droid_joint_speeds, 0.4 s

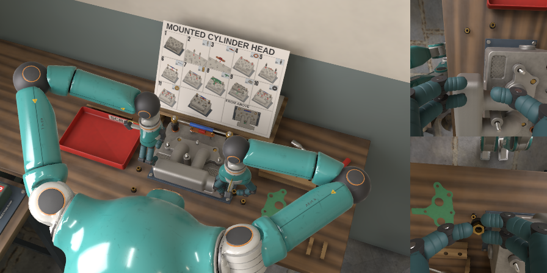R joints 83 66 -61 139 93 -92 0, 302 -160 185, 1 0 -100, -3 100 0, 9, tips 0 -16 130, 12 11 131, -12 11 131. L joints 119 58 -96 123 -73 71 77, 359 101 215, 0 0 -100, 99 -12 0, 27, tips 0 23 129, 12 -22 131, -12 -22 130. Torso joints 472. Base. Camera -434 -298 1531, 55 17 -82, 26 -96 -2

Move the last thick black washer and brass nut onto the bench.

[-0.26, -0.06, -0.19, 0.03, -0.42, 0.11, 0.22, 1.00, 0.000, 0.000, 0.000, 0.000, 0.000, 0.000, 0.000, 0.000, 0.000, 0.12, -0.24, -0.04, -0.22, 0.11, -0.03, 1.29, 0.78, 0.000, 0.000, 0.000, 0.000, 0.000, 0.000, 0.000, 0.000, 0.000, 0.000, 0.000, 0.000, 0.000]
